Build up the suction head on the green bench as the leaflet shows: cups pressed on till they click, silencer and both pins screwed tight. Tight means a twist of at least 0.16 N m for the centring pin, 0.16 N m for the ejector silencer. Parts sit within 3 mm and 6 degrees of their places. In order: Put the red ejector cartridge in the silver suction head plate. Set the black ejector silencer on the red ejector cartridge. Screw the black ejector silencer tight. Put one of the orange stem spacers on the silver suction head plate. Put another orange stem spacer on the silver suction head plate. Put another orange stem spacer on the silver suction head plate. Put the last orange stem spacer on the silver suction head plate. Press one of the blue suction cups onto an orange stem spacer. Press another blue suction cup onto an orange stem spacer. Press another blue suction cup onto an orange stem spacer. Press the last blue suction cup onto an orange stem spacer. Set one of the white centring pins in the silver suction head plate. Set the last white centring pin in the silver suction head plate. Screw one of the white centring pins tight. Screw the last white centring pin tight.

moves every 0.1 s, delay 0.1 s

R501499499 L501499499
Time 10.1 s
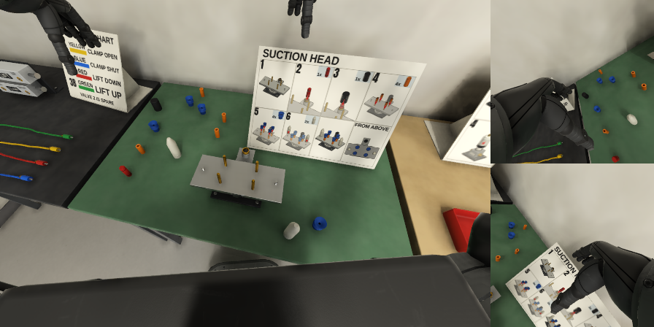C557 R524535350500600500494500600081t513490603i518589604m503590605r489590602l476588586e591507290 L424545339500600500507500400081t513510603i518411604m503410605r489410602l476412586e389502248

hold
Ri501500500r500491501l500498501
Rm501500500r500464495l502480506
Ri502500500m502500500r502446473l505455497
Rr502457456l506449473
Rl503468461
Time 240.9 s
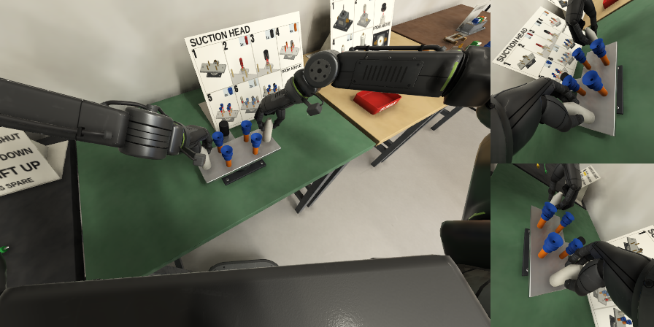C557 R517599345500600500402500519017t508526603i522556605m504556605r492536547l482535543e598538300 L472599320500600500466500406018t515475604i521445605m505444605r491464547l482465543e396523283

Rt517532483i495480492
hold
hold
hold
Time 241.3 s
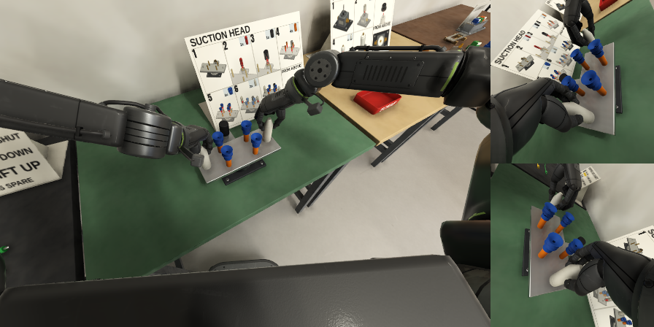C557 R517599345500600500402500518018t508526604i521556605m504556605r492536547l482535543e598539300 L472599320500600500466500406018t513475604i521445605m505443605r491464547l482465543e396522283

Rt518532482i496480492 L497499500500508499500e490507494
L497499501501516499500e484513490
L496499501501523499500e481515487
L496499501501526500500e483515488
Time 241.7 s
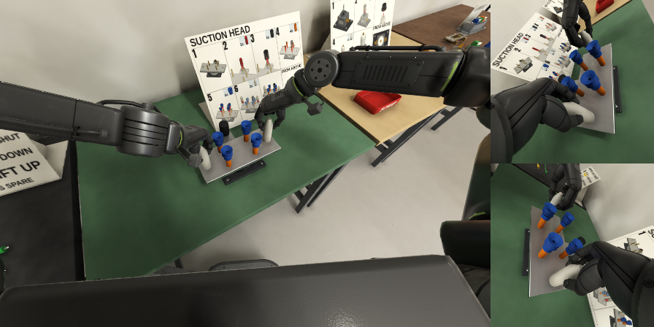C557 R517599345500600500402500518018t510526604i521556605m504556605r492536547l482535543e598539300 L472599320500600500460500409018t514475604i521445605m505443605r491464547l482465543e394524282

L497499502500527500500t500468485i496517494m500517492e484512489
L497499501500528500500e487513491
L497499501500528500500
L497499502501529499500e493509495
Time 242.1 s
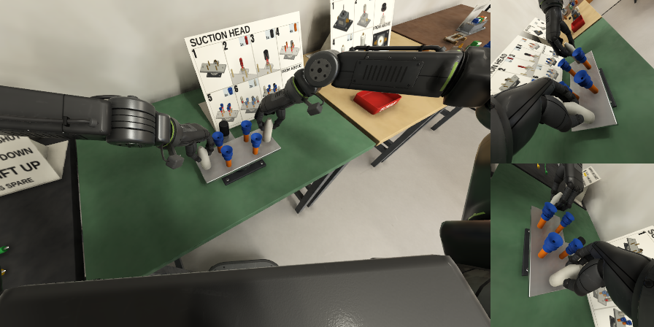C557 R517599345500600500402500518018t510526604i521556605m504556605r492536547l482535543e598539300 L471599320500600500434499425019t514475604i519445605m507443605r491464547l482465543e389529279

L497499502501529499500e495511498
L497499502501528499500
L497499502501528500500
L497499502501528500500
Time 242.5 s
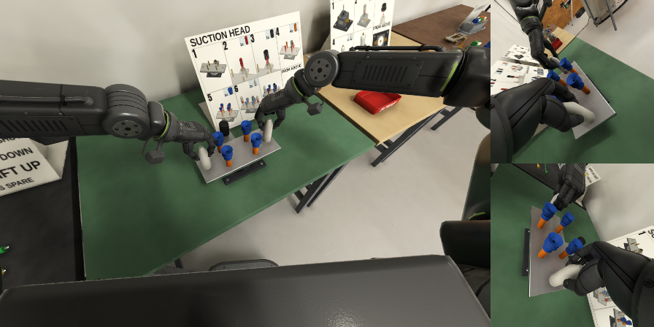C557 R517599345500600500402500518018t510526604i521556605m504556605r492536547l482535543e598539300 L471599320500600500413500452019t514475604i519444605m507443605r491464547l482465543e387532278

L497499502500529500500
L497499502500529499500t497469485i498519493m498516493
L498499501500529499500
L498499501501529499500
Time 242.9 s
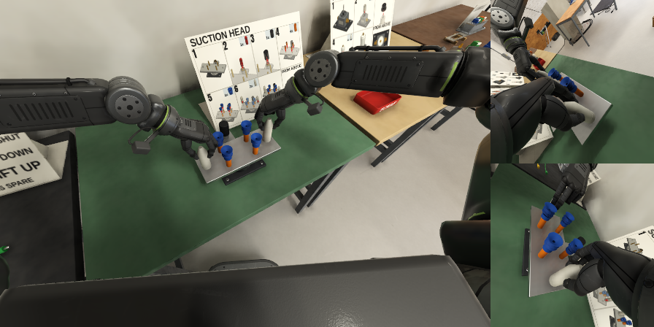C557 R517599345500600500402500518018t510526604i521556605m504556605r492536547l482535543e598539300 L471599320500600500401500487019t517475604i519443606m506443605r491464547l482465543e387538280

L498499501501529500500
L498499501501529500500t493470485m500517492e512508515
L498499501500529500500
L498499501500527500500
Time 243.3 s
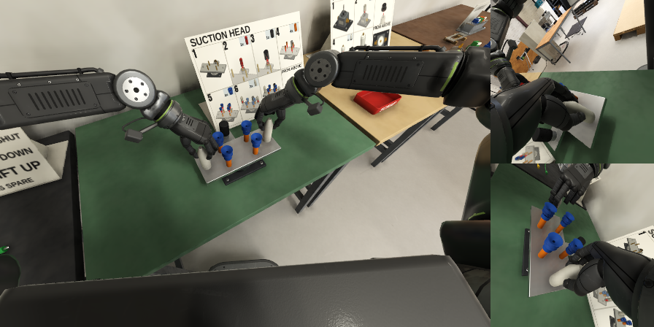C557 R517599345500600500402500518018t510526604i521556605m504556605r492536547l482535543e598539300 L471599320500600500402500520018t519474604i519443606m505444605r491464547l482465543e391541285

R499499499500500500500 L499499499500499500500t491470485
hold
Lt489470485m499516493
hold
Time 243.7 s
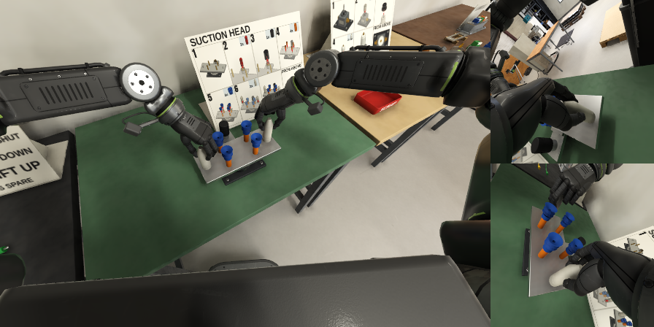C557 R517599345500600500401500517018t510526604i521556605m504555605r492536547l482535543e598539300 L471599320500600500403500525019t518474604i519443606m506443605r491464547l482465543e391542285

hold
L499499501501498500500t495472487i499518493m499515493
L499499501501493500500t495487496i500508498m500507498
L499499501501479500500t500501500i499500500m501500500e494491491
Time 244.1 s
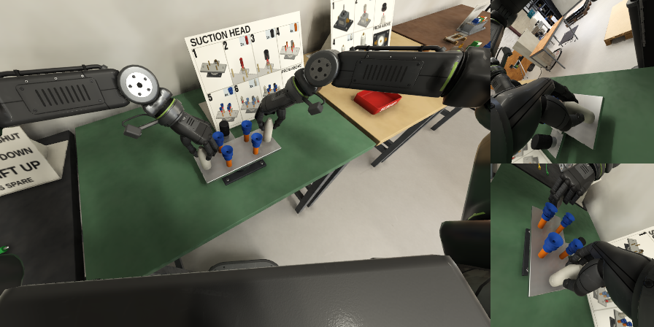C557 R517599345500600500401500517018t510526604i521556605m504555605r492536547l482535543e598539300 L471599320500600500402500522019t516474604i520443606m505443605r491464547l482465543e390542284

L499499501501463500500t500501500i499499500m501499500
L499500500501452500500t500501500i499498500m500499500
L499500499500447500500t495500500i500504499m499504499r500502506l501502505
L500499497500446499500t496496499i500506499m499503499r501502508l501502507
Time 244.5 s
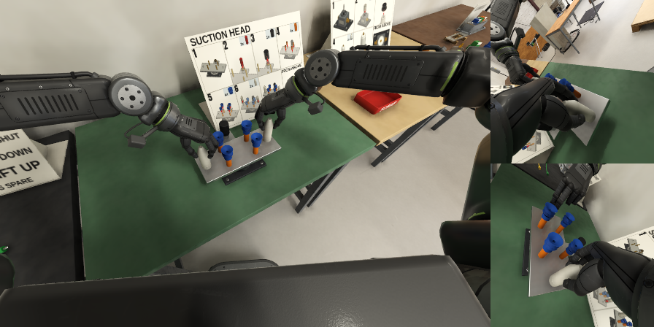C557 R517599345500600500401500517018t510526604i521556605m504555605r492536547l482535543e598539300 L471599321499600500402499478024t516477604i520440606m506441606r491464547l482465543e387535279

L501498497500447498500t498489497i499509498m500506498r500501505l500501504e503482497
L501497498501457498500t502482494i498512497m500508497r500500499l500499499
L501497499502470498500t504482494m500509497l501500498
L501497500502483499500t506483495l501499498
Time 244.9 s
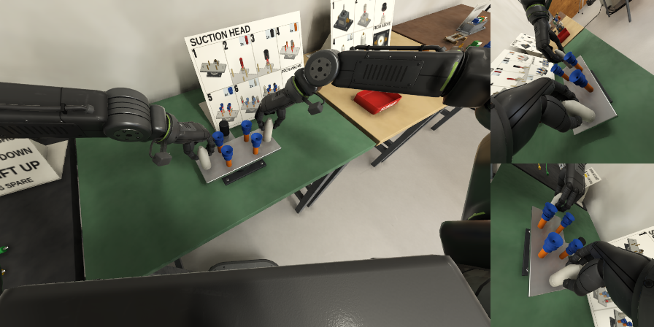C557 R517599345500600500401500517018t510525604i521556605m504555605r492536547l482535543e598539300 L471599320499600500429499429019t510475604i520442605m505444605r491466552l482467547e388531278

L501498499t507485496i499509498m500505498r500500498l500500498
Lt508487496i499507498m500503498r500500498
Lt509490498i499505499m500501500r500500498l500500498
Lt507492498i498503499m499500500r500499498
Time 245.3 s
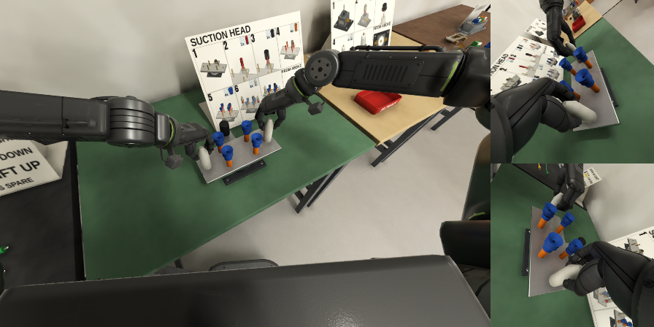C557 R517599345500600500401500517018t510525604i521556605m504555605r492536547l482535543e598539300 L471599320500600501437501423019t509476604i521443605m505445604r492466550l482466545e388531278

Lt506494499l500499499
L501499498499504500500t508486496i498507498m500503499r500499500l500499500
L500499498499512500500t509475490i498513496m500509496
L500499498499521500500t510465483i498518494m500513494
L500499499500528500500t510466483r500499499l500500499
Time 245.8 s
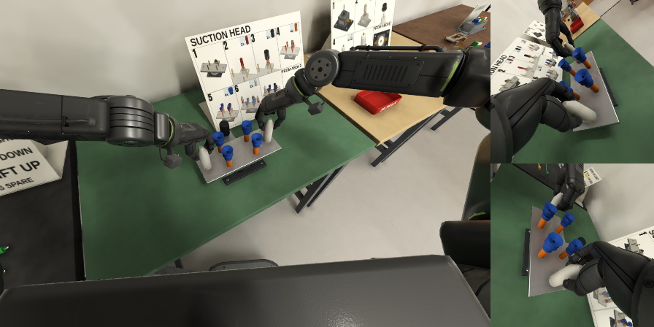C557 R517599345500600500401500517018t510525604i521556605m504555605r492536547l482535543e598539299 L471599320500600500433500426019t511476604i520443605m505446604r492465549l482466544e388531278

L501498498500532500500i498520493m500513495e499504500
L501498498500534500500m500512495r500499498
L502498497500529499500t504467483
hold
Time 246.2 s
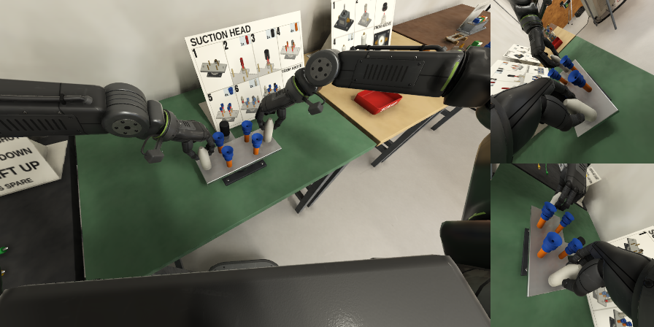C557 R517599345500600500401500517018t512525604i520556605m504553604r492536547l482535543e598539299 L471599320499600500410499457017t519475604i520442606m505449604r492464547l482466543e387532277

L502498495500509499500m500508496l500499500
Lt499467483
L502498495500502500500
hold
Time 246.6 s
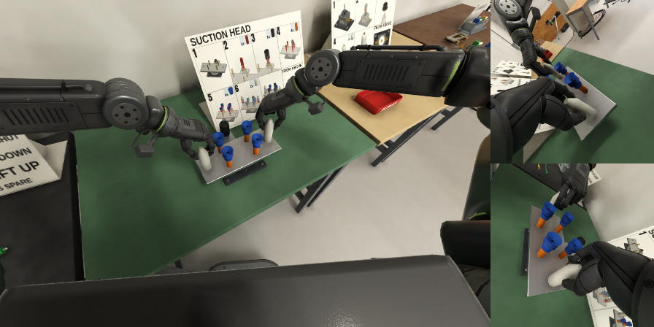C557 R517599345500600500401500517018t512525604i520556605m504553604r492536547l482535543e598538298 L471599320500600500406500466016t520474604i520441606m504450604r492464547l481465543e387534277

Rt512526489i498485495m500491496 Lt498475489i498517495m500505497
Rt504509498i499495499m500497499 Lt499491498i500506499m500502499
R500498496t500499500i500501500m500501500 L502497495t500501500i501500500m500499500
R500497496 L502496495t500501500i501499500m500499500
R500497497t502499500i500502500m500502500 Lt500501500i500499500m500498500
Rt502499500i500502500m500502500 Lt500502500i500498500m500498500
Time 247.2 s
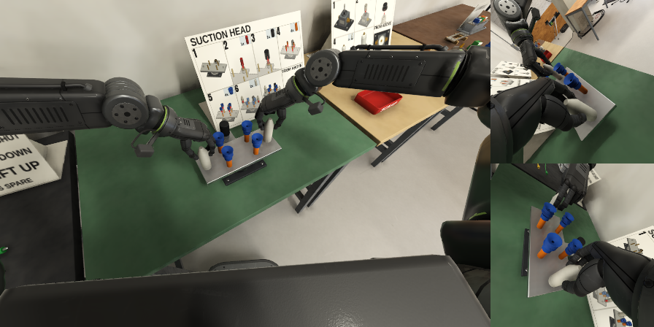C557 R517598345500600500402500517022t511522604i520558605m504555605r492536547l482535543e598538299 L471598320500600500406500467021t519477604i520439606m504447604r492464547l481465543e387533277

Rt501494500i500505500m500505500r500499501l500500501 L501498497t499506500i500495500m501494500r500501501l500501501
Rt501491500i500506500m501509500 Lt496509500i500494500m501491500r500500503
R500499499t500493500i500503500r500498505l501498504 Lt495507500i500497499m502490500r500501504l500501503
Rt500497500m501503500r500499504l501498505 Lt495503500i500501499m501494500r500503504l501501505
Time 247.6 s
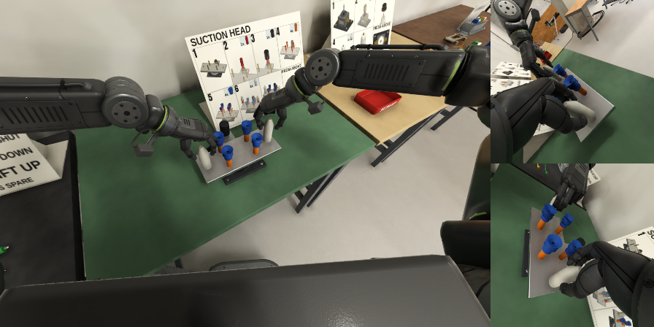C557 R517598345500600500402500518035t512516604i520564606m504563605r492535548l481535543e598538300 L471598320500600500406500467034t517483604i520434606m505439605r492464549l481466544e387533278

Lt497501500m500499500r500502504l501501504
Rt500501500r500500502 Li500502500r500501504
Rl500500501 Lt499500500l500500501
Rr500500502l500500501 L501499499l500500501
